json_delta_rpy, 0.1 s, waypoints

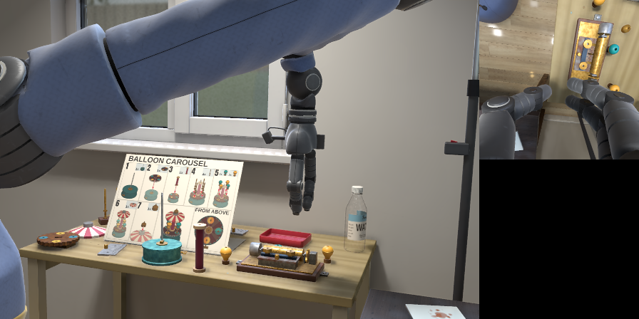R 705 -411 190, 1 1 -100, 99 17 1, 22, tips 0 -23 177, 15 21 178, -15 21 178. Camera -418 -803 446, 89 43 -14, 43 -90 2

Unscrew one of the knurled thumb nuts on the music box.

{"arm": {"position": {"x": 21.9, "y": 20.2, "z": -0.2}, "rotation": {"roll": 0.0, "pitch": 0.1, "yaw": -14.5}, "thumb": {"thumb_x": 0.0, "thumb_y": 0.1, "thumb_z": -0.4}, "index": {"index_x": 0.0, "index_y": 0.4, "index_z": 0.1}, "middle": {"middle_x": 0.0, "middle_y": 0.4, "middle_z": 0.1}}}
